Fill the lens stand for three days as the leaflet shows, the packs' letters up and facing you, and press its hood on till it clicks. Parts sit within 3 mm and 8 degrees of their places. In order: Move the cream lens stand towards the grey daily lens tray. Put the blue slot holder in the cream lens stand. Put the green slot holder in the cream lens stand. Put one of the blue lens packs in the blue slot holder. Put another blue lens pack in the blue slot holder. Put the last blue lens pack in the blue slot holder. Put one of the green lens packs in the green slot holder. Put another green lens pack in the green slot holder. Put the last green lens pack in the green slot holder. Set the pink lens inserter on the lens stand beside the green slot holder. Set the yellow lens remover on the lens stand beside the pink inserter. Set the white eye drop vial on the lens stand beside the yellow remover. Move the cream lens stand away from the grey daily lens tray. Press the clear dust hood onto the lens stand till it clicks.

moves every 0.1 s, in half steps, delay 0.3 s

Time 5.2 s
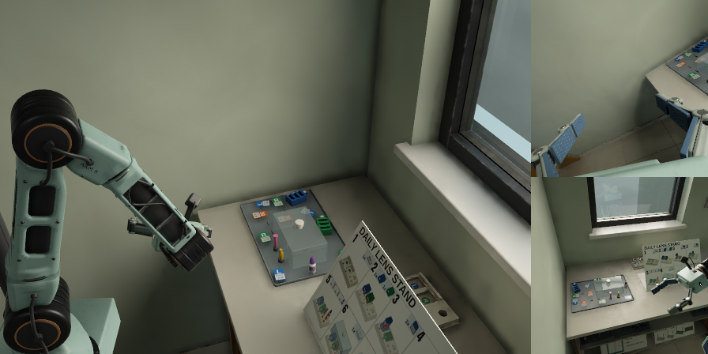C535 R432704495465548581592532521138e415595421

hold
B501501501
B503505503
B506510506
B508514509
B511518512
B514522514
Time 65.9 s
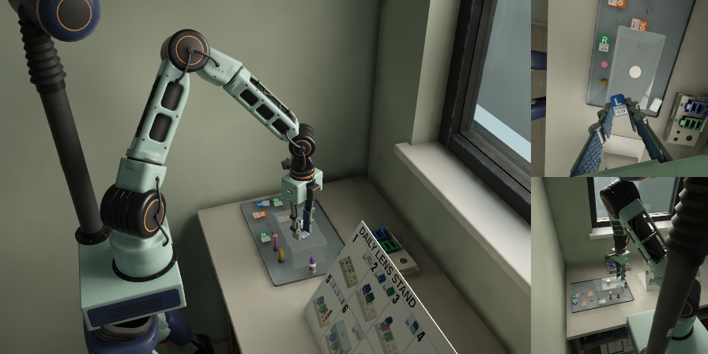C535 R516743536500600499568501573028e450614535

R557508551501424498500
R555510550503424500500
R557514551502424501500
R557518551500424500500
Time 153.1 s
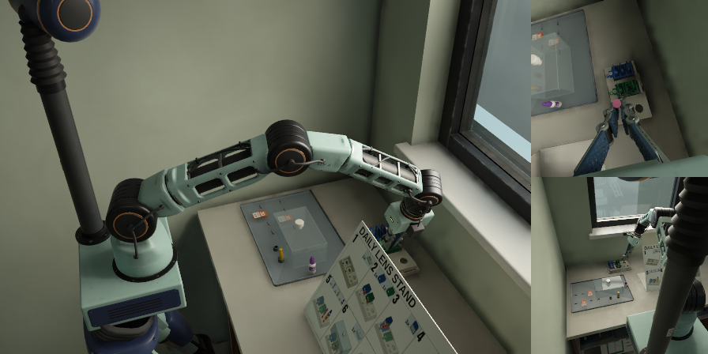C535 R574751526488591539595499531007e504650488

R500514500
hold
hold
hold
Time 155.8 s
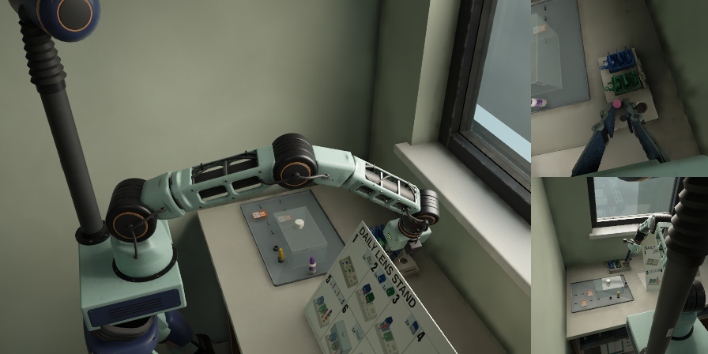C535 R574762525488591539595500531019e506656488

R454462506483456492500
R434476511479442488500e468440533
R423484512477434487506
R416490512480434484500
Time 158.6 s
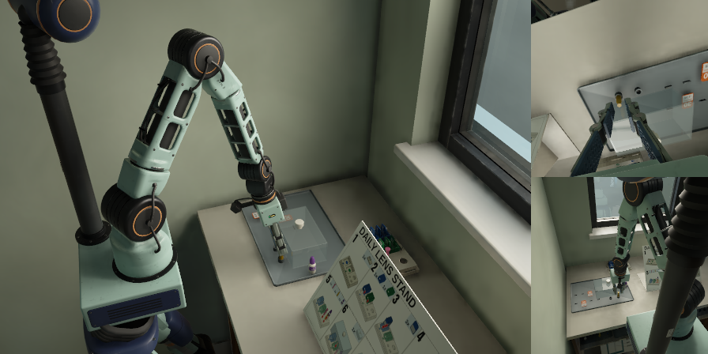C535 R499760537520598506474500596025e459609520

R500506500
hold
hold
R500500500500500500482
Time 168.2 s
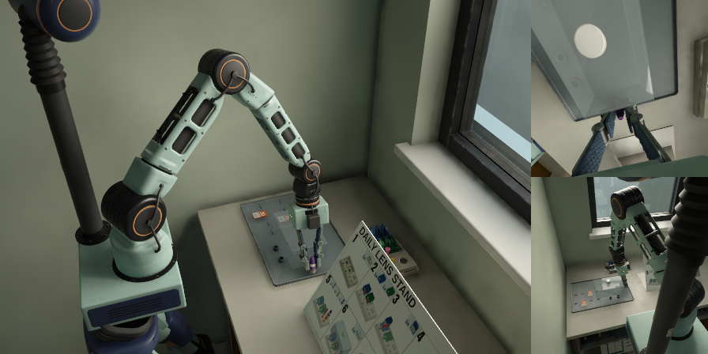C535 R521766527506598481597499526019e471623529

hold
R500488500
R500476500
R500466500
R500460500
R506450499499498502500
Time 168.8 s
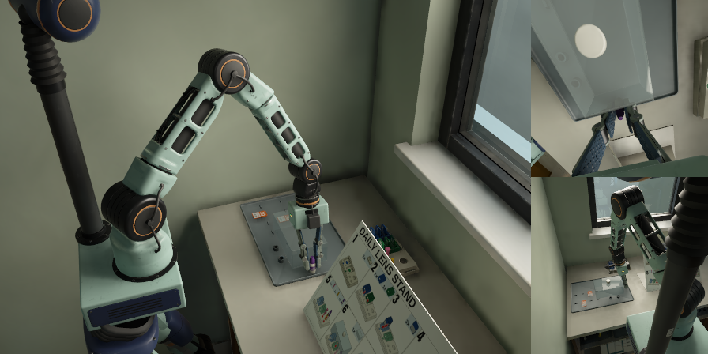C535 R521765527506598481597499526018e470623529

R514438501500496500500e481468472
R540426501500490500500
R568422501499482502500
R596436503499476502500
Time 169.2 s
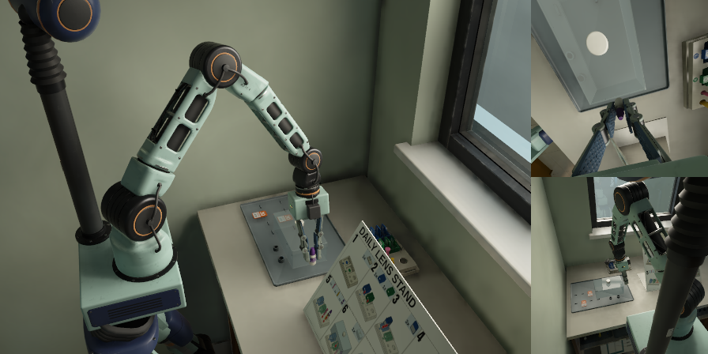C535 R521756526506598481596499527018e466617526

R614454502500470500500
R623476504500468500500
R624496502501468498500
R626516504501466498500
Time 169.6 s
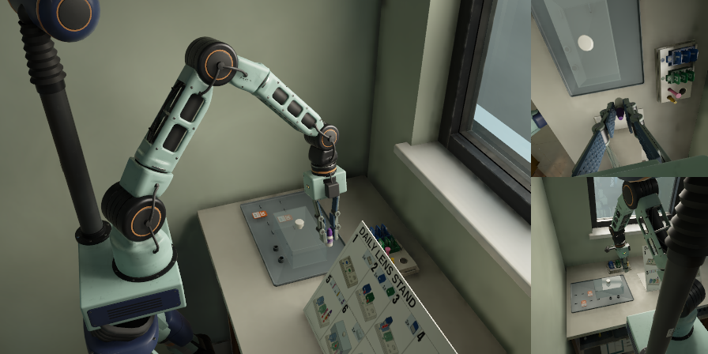C535 R535740527508598481592500538019e467614519

R620532501500468497500
R604548502501472496500
R587562504503476497500
R564568503503484497500
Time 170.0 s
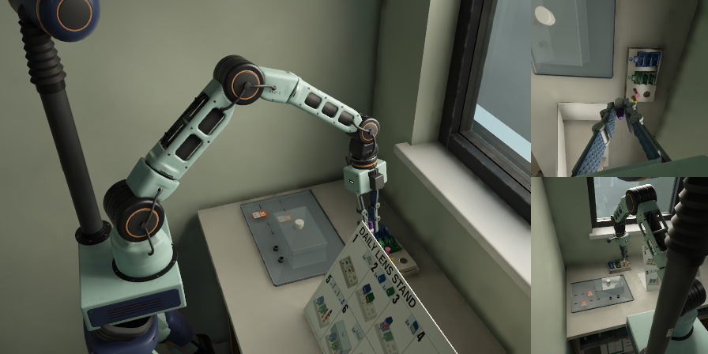C535 R562738528511598484580501560019e482626517

R540564504501490496500
R520552501500494497500
R507538501
R502520501
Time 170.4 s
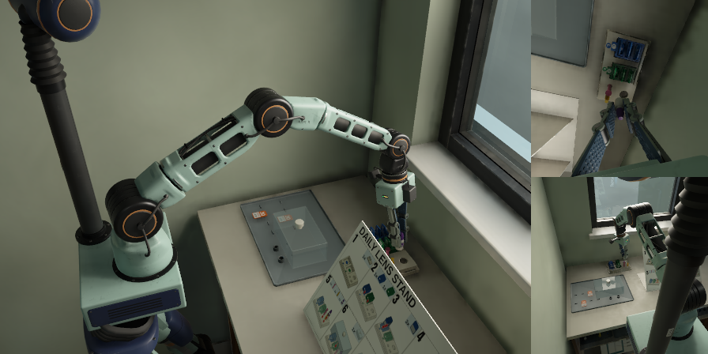C535 R581750528514598486569501573019e495644515

hold
R500500500
hold
hold
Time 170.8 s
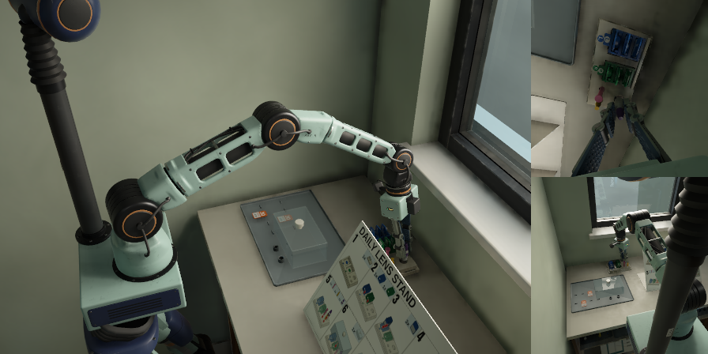C535 R584758528515598486567500575018e498651516

hold
R500502500
R500506500501500498500
R500508500
R500508500
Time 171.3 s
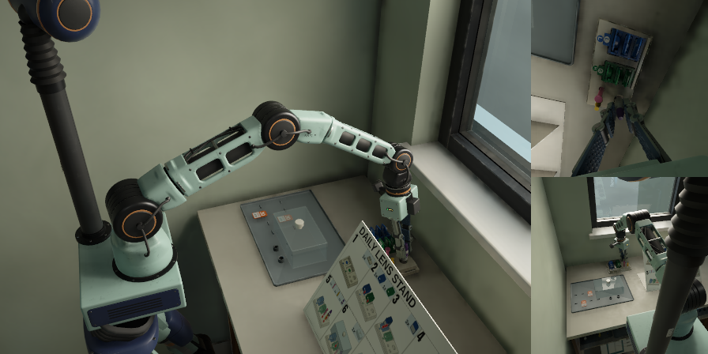C535 R584758528516598486567500575019e498651516

R502508501
R502508501
R500510500
R499510502
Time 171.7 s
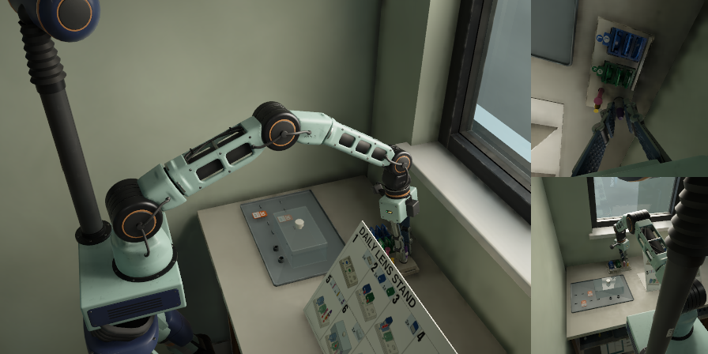C535 R584760528516598487567499575018e498651515

R500512500
R500508500
R500506500
hold
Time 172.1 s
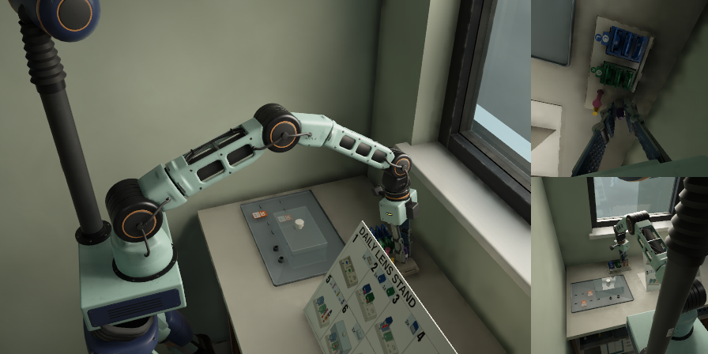C535 R584762529516598487567499575018e498653516

R500502500500498500510
R500502500500498500507
R500502500500500500500
hold
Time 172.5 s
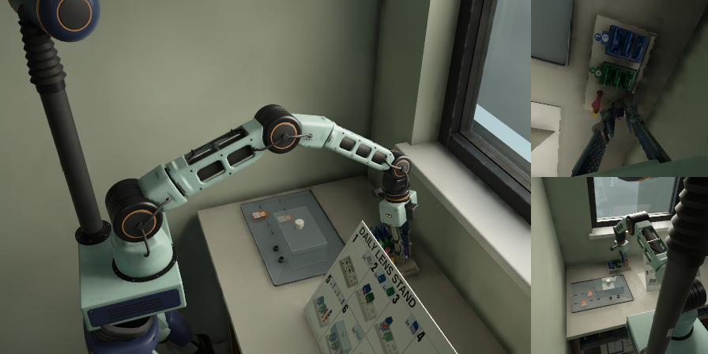C535 R584763529516598487566499575019e499653516

hold
R500498500
hold
hold
hold
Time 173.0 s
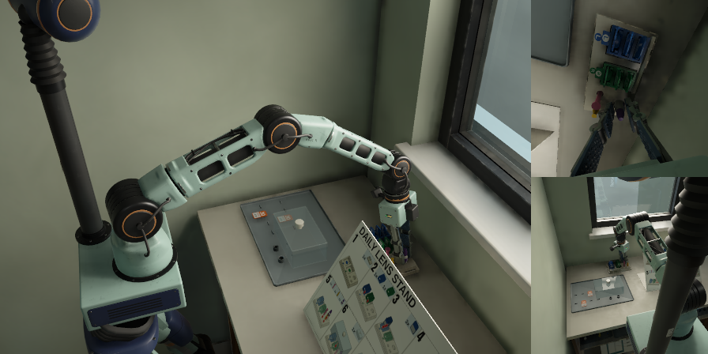C535 R584764529516598487566499575026e499653516

R500482500
R500462500
R500448500
R497444503499502502521
R484448513497508503500
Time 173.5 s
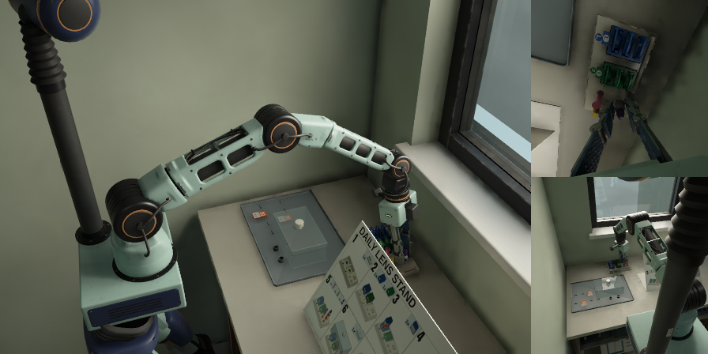C535 R584762529516598487566499575026e498652516

R473456527493518502540
R465470536486532501540
R463482542480542499540
R472494534481542492540
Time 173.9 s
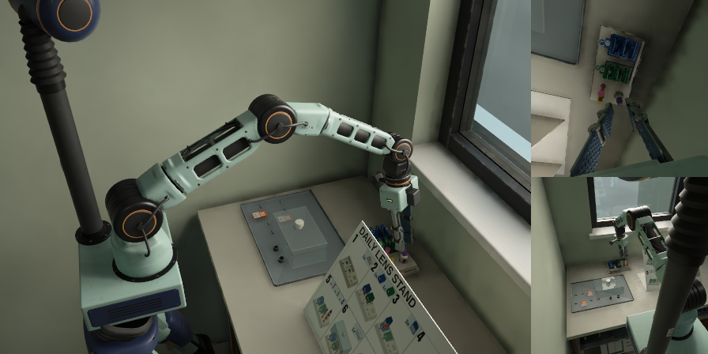C535 R583750530515598486568500573035e495646516

R485502521483538486540
R496510512486532486539
R501518508489526486500
R502524504493516489500
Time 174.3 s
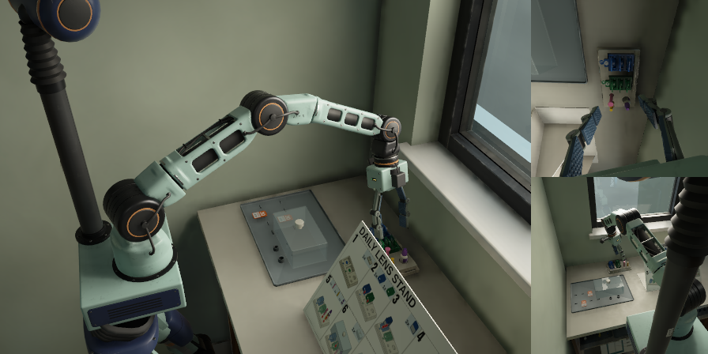C535 R576746538511595471586505551089e491649528

R500524503497508495500
R500516500
R500506500
hold
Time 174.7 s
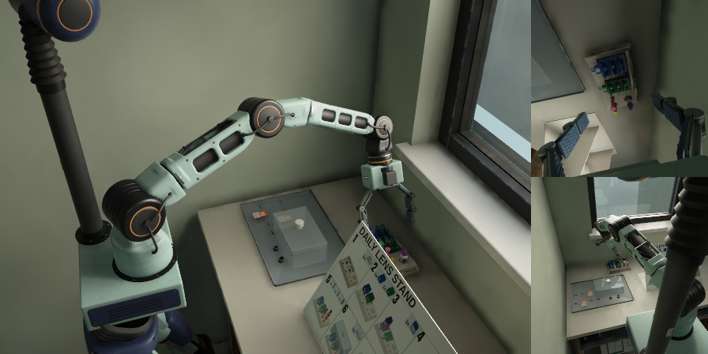C535 R575749540514591461594500533128e489656534

hold
R500522500
R500542500
R500544500
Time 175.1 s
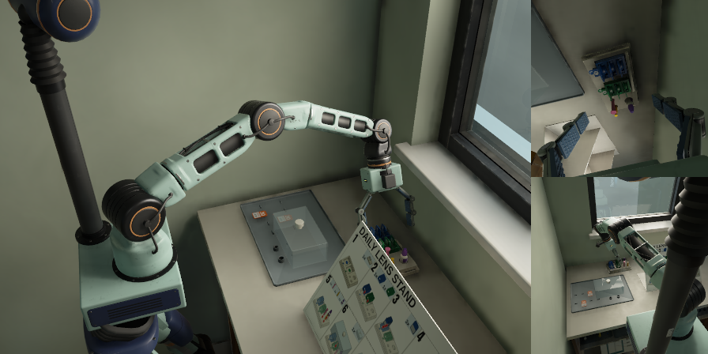C535 R575751540514591460595499532128e490658535

R502538501
R500544500
R500554500
R500546500
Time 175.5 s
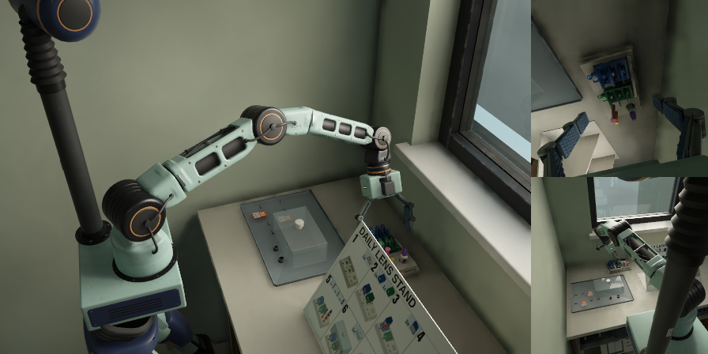C535 R575758540514591460595500532128e491662535

R500534500
R500522500
R502514501
hold
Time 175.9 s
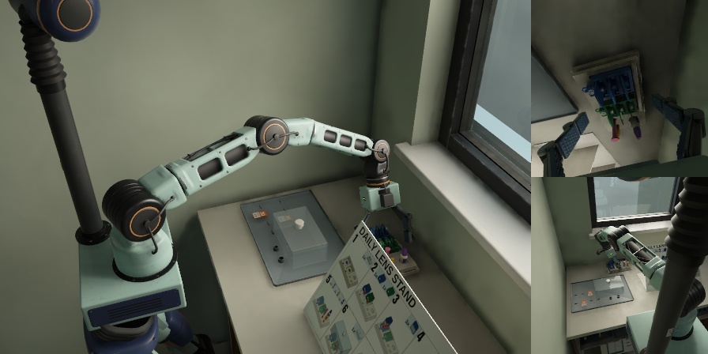C535 R575768540514591460595500532128e492669535

hold
R500500500502500501469
hold
R498500499500500500500
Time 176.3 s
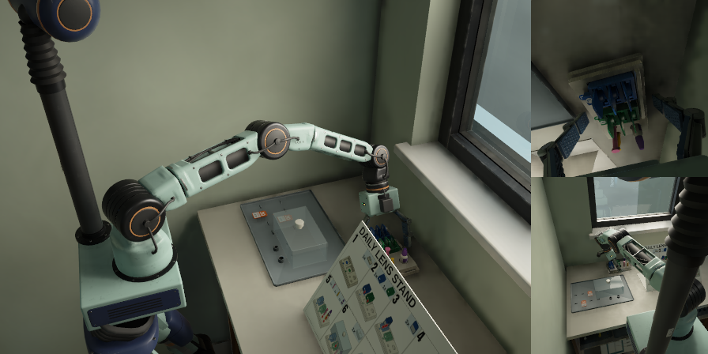C535 R575771540514591460595500532128e492672535

hold
hold
hold
hold
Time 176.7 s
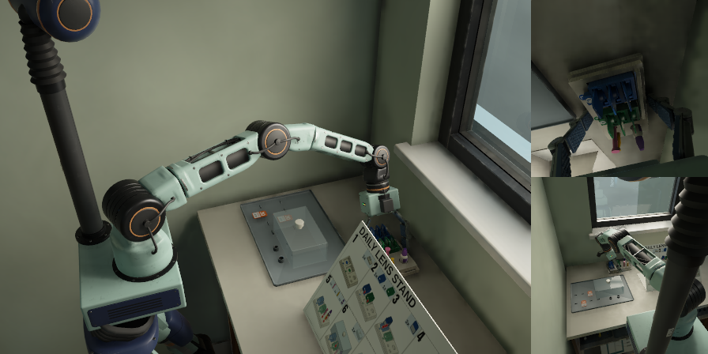C535 R575772540513591461595500532108e492672535

hold
R500492500
R501486498
R503480493
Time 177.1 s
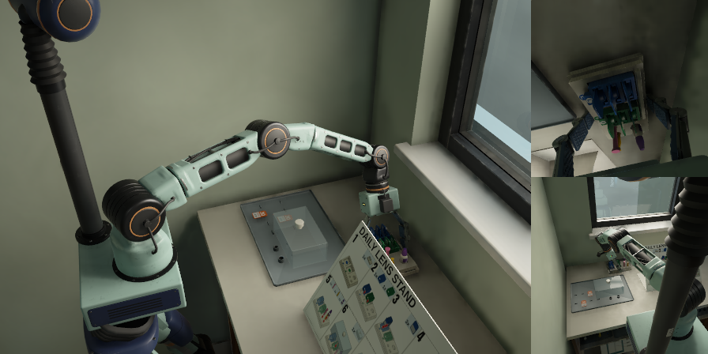C535 R575772540514591461595500532107e492672535

R507476485
R510480472
R511478460
R516480449
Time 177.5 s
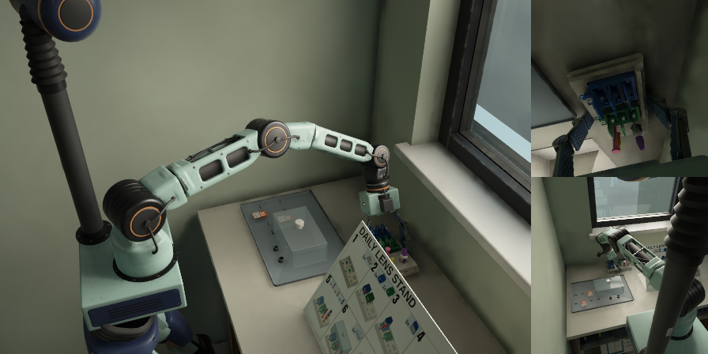C535 R575771539513591461595500532107e492670535

R518484440
R520492431
R521492427
R522492425e519488461
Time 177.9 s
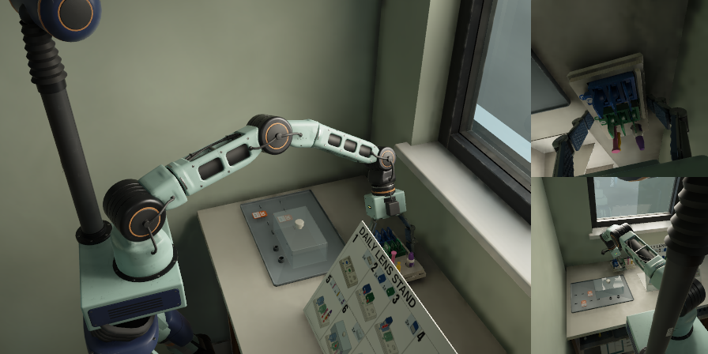C535 R578768531513591461595500532107e494666532

R521492427498498499500e520488459
R518494430e518492465
R517494437e515498471
R514496444
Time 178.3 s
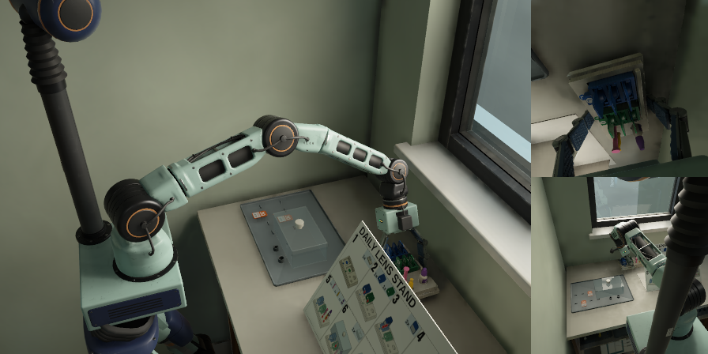C535 R583768514513591461595500532107e498663524

R511500455
R508502471
R504502483
R501502493
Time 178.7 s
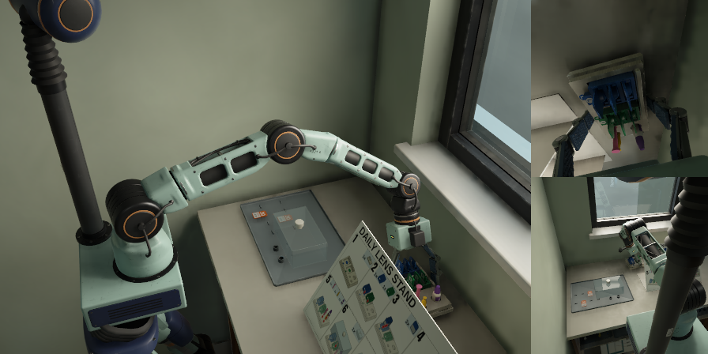C535 R587768500514591461595500533107e501663517

R500500497
R500498500
R500496503
hold
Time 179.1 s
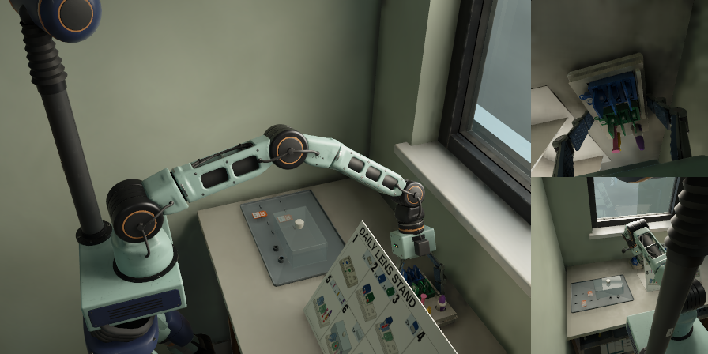C535 R589771495514591460595500533107e502664514

R499500502500500500514
hold
R497500500
hold
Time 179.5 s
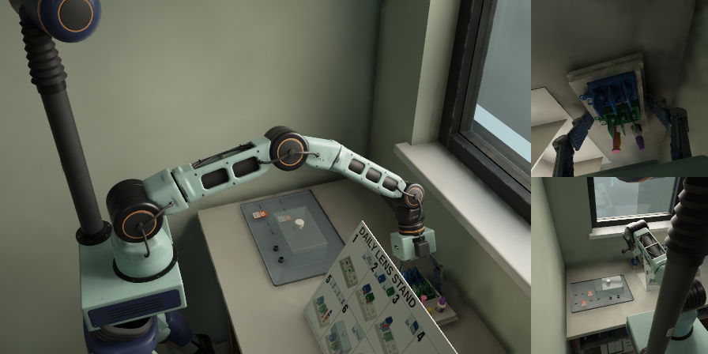C535 R589771495514591460595500533107e503665514

hold
hold
hold
hold
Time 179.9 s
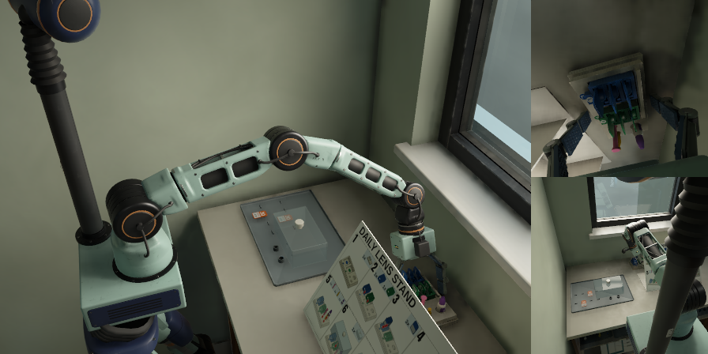C535 R589771495514591460595500533121e503665514

R500484500
R500464500
R500448500
R498444499
R500438500
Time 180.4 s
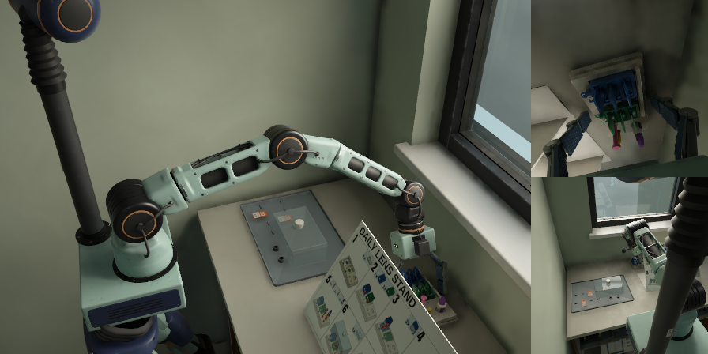C535 R589769495514591460595500533121e502664514

R499432504500498500500
R494436526500496500500
R489444555502492501500
R476456584500486503500
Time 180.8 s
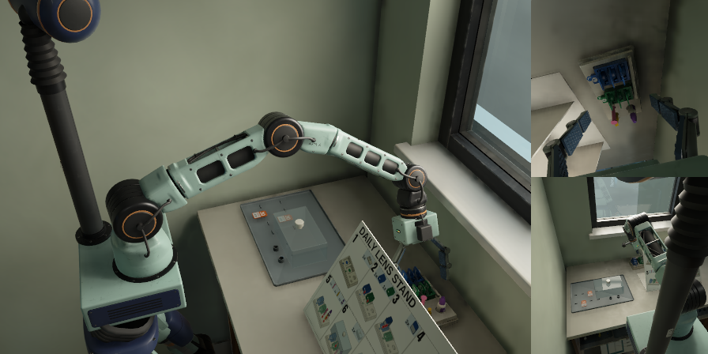C535 R589756495514591461594499533121e500656514

R465464600499480502489
R452472608500478500500
R440478603500476500465
R429484597502474501500
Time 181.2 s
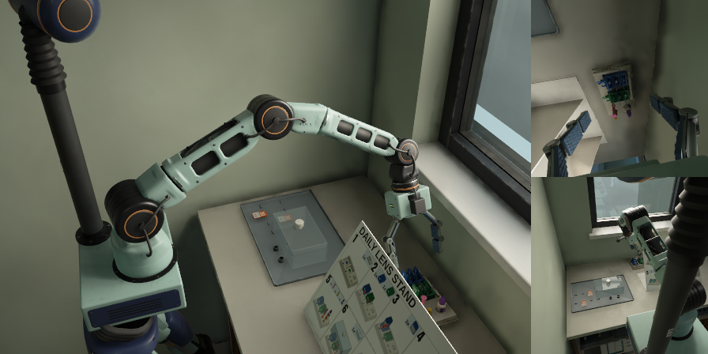C535 R585744509517591462591500541121e495647518

R423488589502476501460
R416492581500476500500
R408496575500474503465
R402498567500474503500
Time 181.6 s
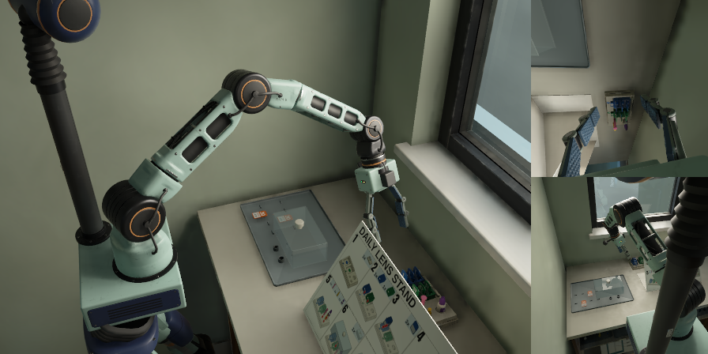C535 R570740531524591467582499558082e482636528

R399500558502476501500
R391504549502476501500e436454503
R389506539500476503500
R395508525500478503500
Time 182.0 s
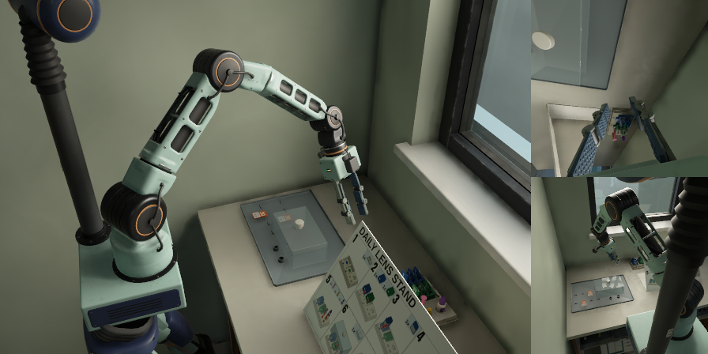C535 R550739547530591473569499573040e467625534

R404510517499482502500
R418512509499486502500
R436514503500490503500
R454516496500494503500
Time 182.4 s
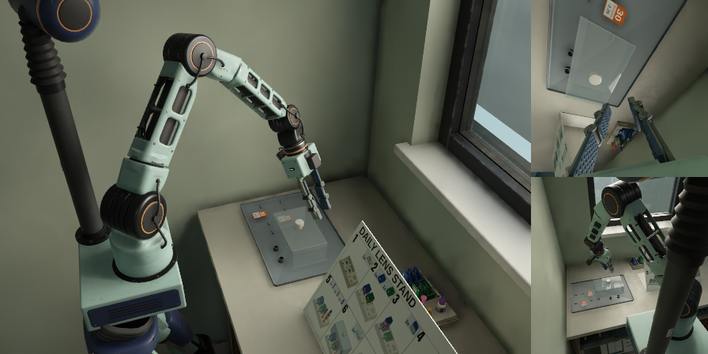C535 R526741554534592479554499584040e453615534

R471514497500496500500
R484508500
hold
hold
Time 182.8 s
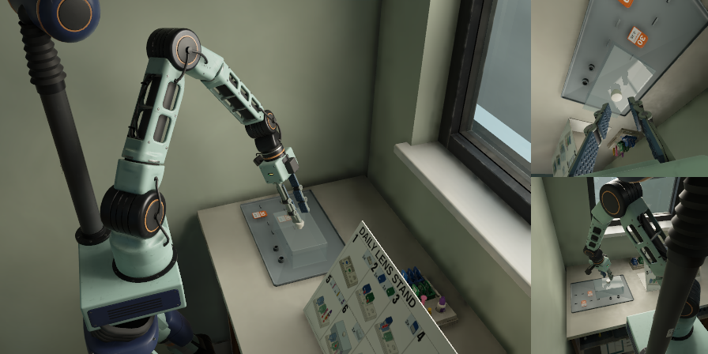C535 R513744555536592482548499588040e444612534

hold
R502506501500500503500
R502512501
R502514501
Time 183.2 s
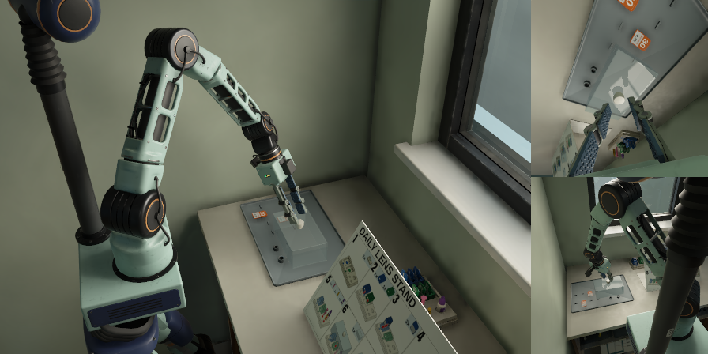C535 R511745555536592482548499588040e443612535

R500514500
R498520499
R498526499
R500522500
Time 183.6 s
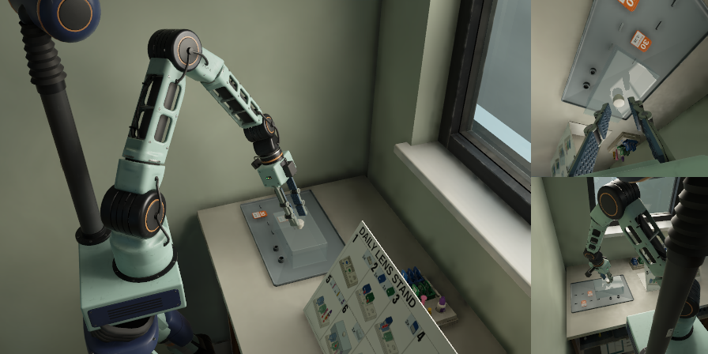C535 R512747555535592482548499588040e444613535

R500514500
R500506500
hold
R500502500500500500490
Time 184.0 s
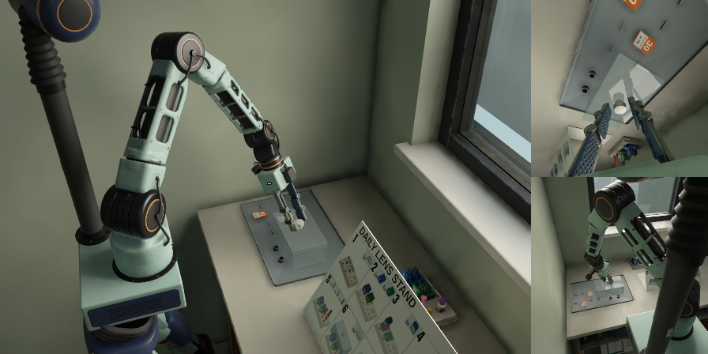C535 R512752555535592482548500588040e445616538

R500500500500500500490
R500502500500500500490
R500500500500500500485
hold
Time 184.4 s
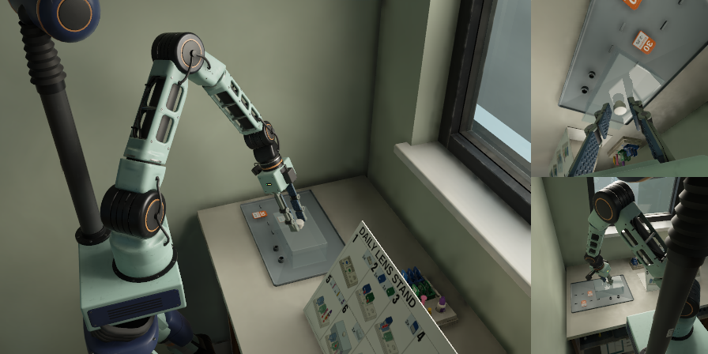C535 R512752555535592482548499588034e445616539

hold
hold
hold
hold
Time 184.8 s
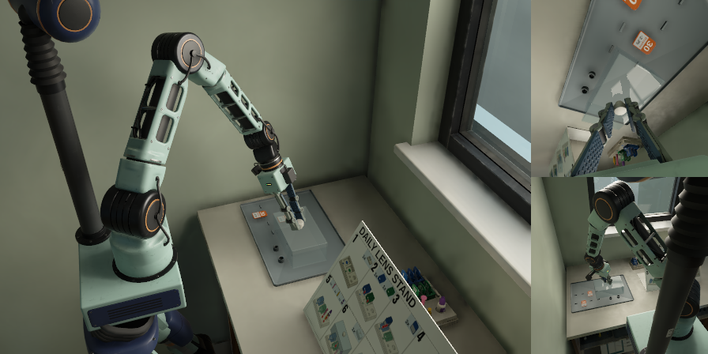C535 R512752555535592482548499588025e445616539

hold
R500490500
R501478498
R508464499
R522454502
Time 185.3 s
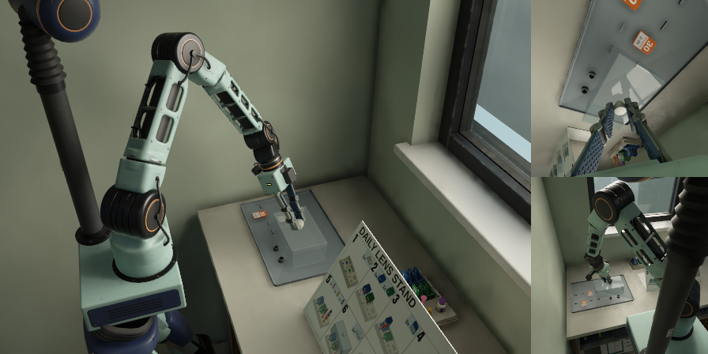C535 R512752555535592482548499588024e445616539

R549446503
R575442499500498500500
R598448490
R617454479
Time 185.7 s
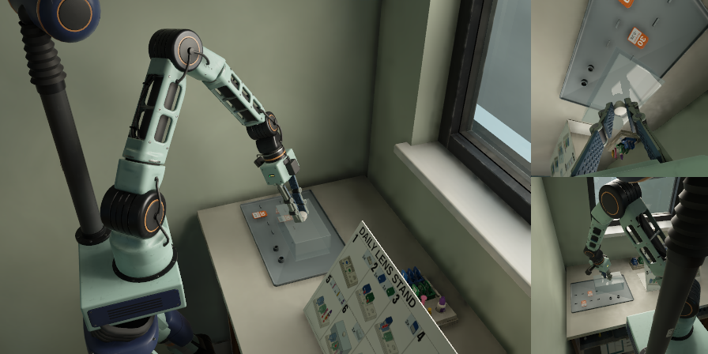C535 R515743555535592482548499588024e445612534

R621466464498498499500
R617474453
R612478441
R608484430503498497500
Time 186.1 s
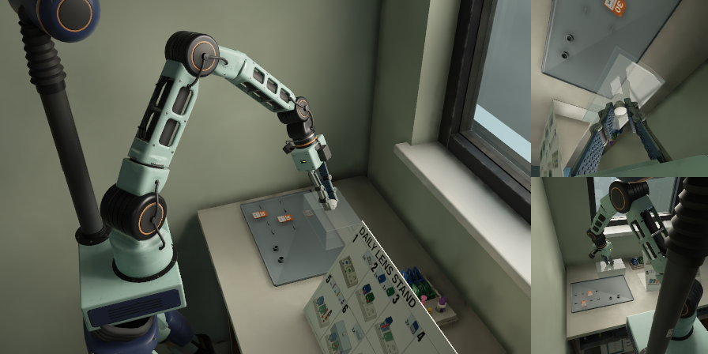C535 R538732552534592482547500588024e455612528

R602490418
R594494409500498497500
R586498400e554518446
R574502393501498498500e549516439
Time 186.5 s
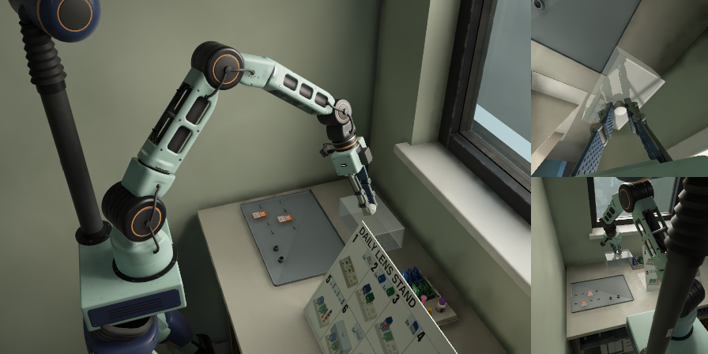C535 R563728538535592482546500589024e468617522

R561506387501498498500e539512442
R547510391e531512445
R531518404498498499500
R517526421
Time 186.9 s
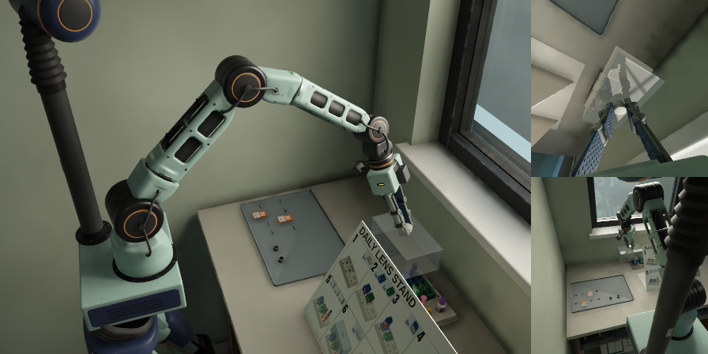C535 R581729515536592483545499589024e480621511

R505542455
R500554487
R500552503
R499540502
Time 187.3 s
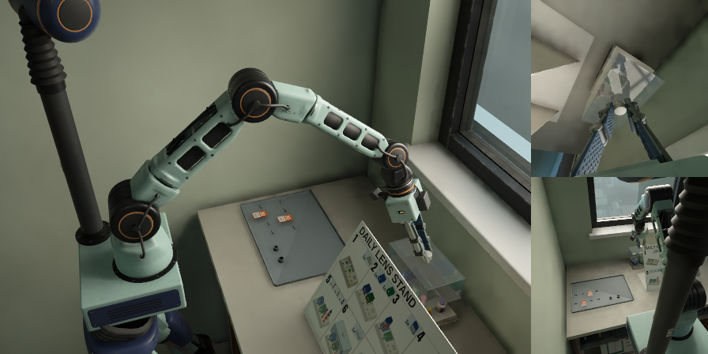C535 R587734496536592483544500590024e487624500

R498522499
R500506500
hold
hold
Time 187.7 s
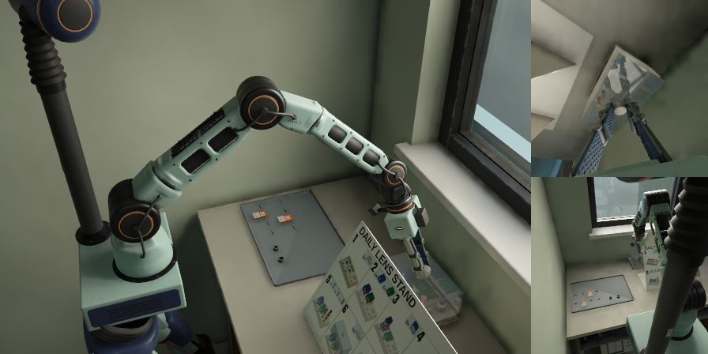C535 R587744495536592482544500590024e490629501

hold
R497502500
R497506500
R500508500
R500508500
R500506500
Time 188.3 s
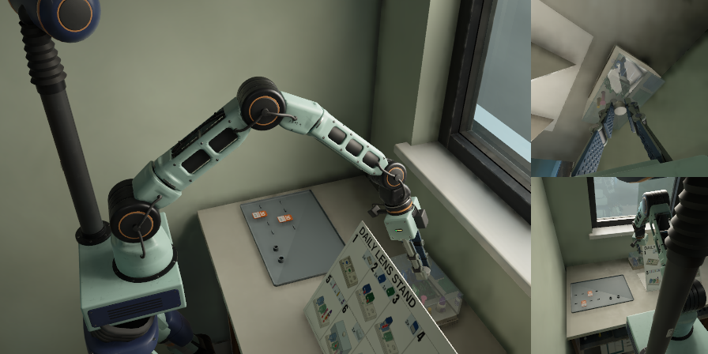C535 R587745496536592483544500590024e491629501

R500506500501500498500
R500508500
R499508502
R499506502
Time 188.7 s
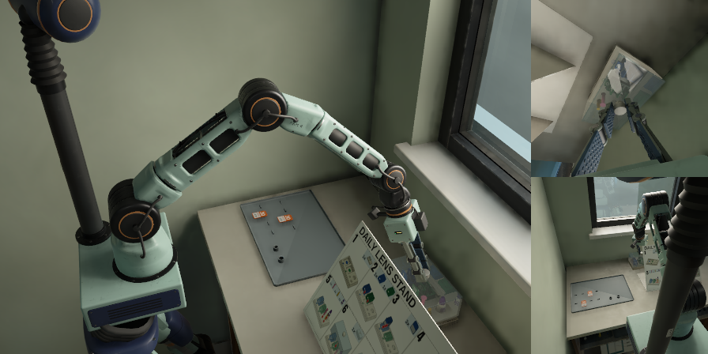C535 R587747495536592482544500590024e491630502

R499506502
hold
hold
R499506502
